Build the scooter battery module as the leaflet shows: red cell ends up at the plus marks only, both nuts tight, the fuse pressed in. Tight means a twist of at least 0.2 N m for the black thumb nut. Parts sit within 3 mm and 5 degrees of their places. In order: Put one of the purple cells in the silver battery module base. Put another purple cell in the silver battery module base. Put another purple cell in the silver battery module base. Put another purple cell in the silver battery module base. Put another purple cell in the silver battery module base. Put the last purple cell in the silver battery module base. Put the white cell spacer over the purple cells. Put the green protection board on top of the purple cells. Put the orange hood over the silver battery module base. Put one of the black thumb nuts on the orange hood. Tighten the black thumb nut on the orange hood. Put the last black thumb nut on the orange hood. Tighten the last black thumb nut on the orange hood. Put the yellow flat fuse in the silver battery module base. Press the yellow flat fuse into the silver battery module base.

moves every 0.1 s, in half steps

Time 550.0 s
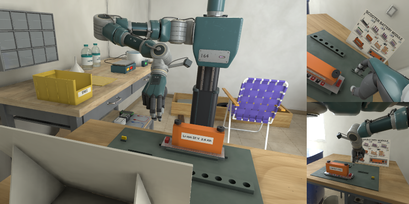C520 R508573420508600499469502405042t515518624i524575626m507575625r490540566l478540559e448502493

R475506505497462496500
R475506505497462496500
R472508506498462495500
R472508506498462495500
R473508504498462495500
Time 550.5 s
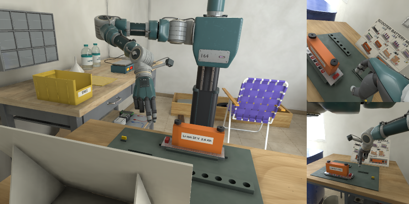C520 R501575421512599501503501400042t515518624i524575626m507575625r490540566l478540559e446503508

R475508505499462497500
R475508505501462498500
R475506505504462497500
R473506504504462497500
R476506503502462496500
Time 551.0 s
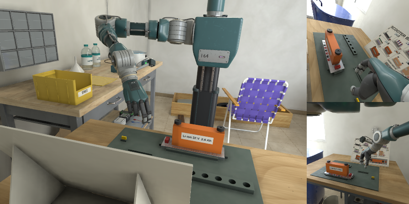C520 R493577422514599507536502407042t515518624i524575626m507575625r490540566l478540559e446502511

R476508503502462496500
R477508506502460496500
R477506506502460496500
R475506505504462497500
R475508505504462497500
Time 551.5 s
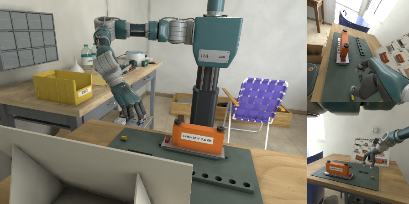C520 R485579423513598515568502426042t515518624i524575626m507575625r490540566l478540559e446504507

R476508503505462496500
R476506503503462495500e502504462
R476506503502462496500e505502462
R477506506503460499500e507504461
R477508506504462497500e507506456
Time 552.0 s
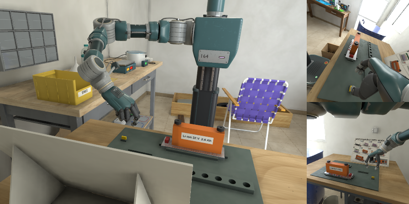C520 R479581424511597521587501451042t515518624i524575626m507575625r490540566l478540559e447506498

R479514505502466496500e508510459
R486530504501476498500
R494534503502488501500
R499522502502496501500
R502506501
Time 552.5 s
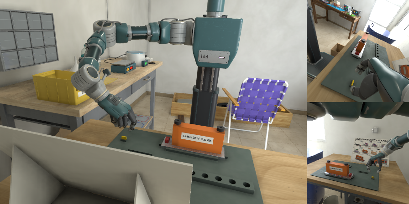C520 R475587424508597524595500468042t515518624i524575626m507575625r490540566l478540559e449508491

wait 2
Ri500501500
Rt500495501i499507501m499493497
Rt500485502i496518502m498478483
Rt500476500i495525499m499470462
Rt501476498i494522497m500479461
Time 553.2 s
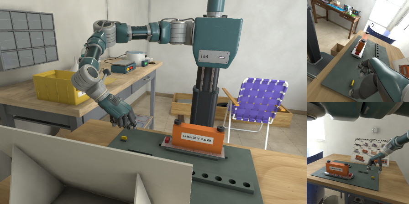C520 R475587424508597524595500468054t514504626i520593627m505552606r490540566l478540559e449509491

Ri495512496m501491472
Rm501499487
Rm501499492
hold
Rt500501500i500495502
